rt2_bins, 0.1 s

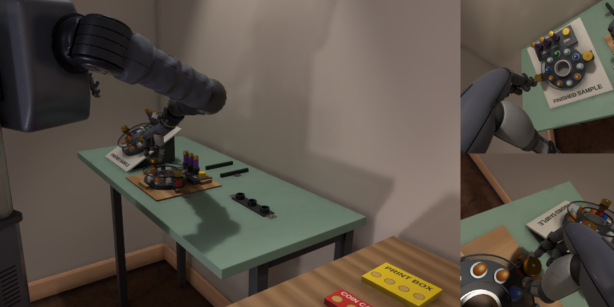R 531 58 69, 0 -1 -100, 0 100 -1, 20, tips 16 22 124, 15 72 125, 7 43 71, -10 40 63, -21 39 56. L 461 315 273, 1 0 -100, -99 17 -1, 96, tips 15 12 123, 21 -106 124, 4 -106 125, -13 -107 122, -28 -104 102. Base. Camera -576 -920 526, 82 49 -29, 52 -86 1

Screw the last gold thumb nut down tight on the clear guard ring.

0 128 128 128 128 129 162 202 128 128 128 128 128 128 128 128 128 128 128 128 128 128 128 128 128 128 128 128 128 0 128 128 128 128 128 128 128 128 128 128 128 128 128 128 128 128 128 128
